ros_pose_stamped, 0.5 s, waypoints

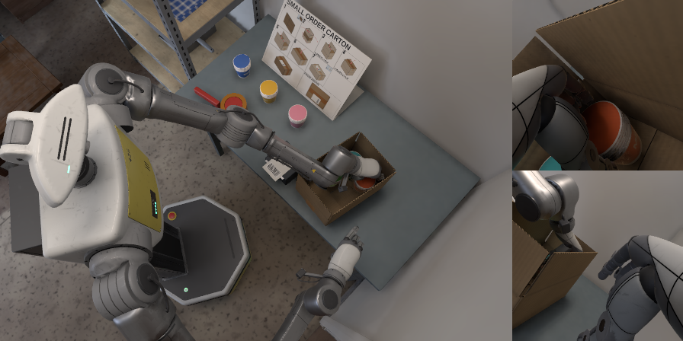R 626 -234 200, 40 34 -85, 65 55 52, 52, tips 11 4 134, 16 98 136, 7 47 80, -11 43 71. L 783 -31 82, 7 0 -100, -98 20 -7, 53, tips 11 -4 134, 16 -98 135, 7 -47 80, -11 -44 71. Base. Camera 389 -329 1374, 1 32 -95, 96 -25 -7
right_pose: {position: {x: 0.6257, y: -0.2339, z: 0.1998}, orientation: {x: 0.405, y: 0.873, z: 0.248, w: 0.113}}
right_gripper: {position: 0.0524}
right_thumb: {thumb_x: 0.0110, thumb_y: 0.0040, thumb_z: 0.1338}
right_index: {index_x: 0.0158, index_y: 0.0983, index_z: 0.1356}
right_middle: {middle_x: 0.0068, middle_y: 0.0468, middle_z: 0.0798}
right_ring: {ring_x: -0.0106, ring_y: 0.0431, ring_z: 0.0714}
left_pose: {position: {x: 0.7831, y: -0.0309, z: 0.0820}, orientation: {x: -0.630, y: 0.776, z: -0.025, w: 0.027}}
left_gripper: {position: 0.0525}
left_thumb: {thumb_x: 0.0109, thumb_y: -0.0037, thumb_z: 0.1338}
left_index: {index_x: 0.0163, index_y: -0.0980, index_z: 0.1353}
left_middle: {middle_x: 0.0068, middle_y: -0.0469, middle_z: 0.0796}
left_ring: {ring_x: -0.0108, ring_y: -0.0438, ring_z: 0.0708}
base: {forward: 0.0000, left: 0.0000, turn_left: 0.000}

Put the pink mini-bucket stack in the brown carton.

right_pose: {position: {x: 0.6258, y: -0.2339, z: 0.1998}, orientation: {x: 0.405, y: 0.873, z: 0.248, w: 0.114}}
right_gripper: {position: 0.0521}
right_thumb: {thumb_x: 0.0112, thumb_y: 0.0043, thumb_z: 0.1338}
right_middle: {middle_x: 0.0068, middle_y: 0.0468, middle_z: 0.0792}
right_ring: {ring_x: -0.0106, ring_y: 0.0436, ring_z: 0.0706}
left_pose: {position: {x: 0.7821, y: -0.0312, z: 0.1108}, orientation: {x: -0.630, y: 0.776, z: -0.025, w: 0.027}}
left_gripper: {position: 0.0528}
left_thumb: {thumb_x: 0.0110, thumb_y: -0.0030, thumb_z: 0.1338}
left_index: {index_x: 0.0164, index_y: -0.0982, index_z: 0.1353}
left_middle: {middle_x: 0.0068, middle_y: -0.0468, middle_z: 0.0803}
left_ring: {ring_x: -0.0108, ring_y: -0.0440, ring_z: 0.0706}
base: {forward: -0.0001, left: -0.0001, turn_left: 0.000}
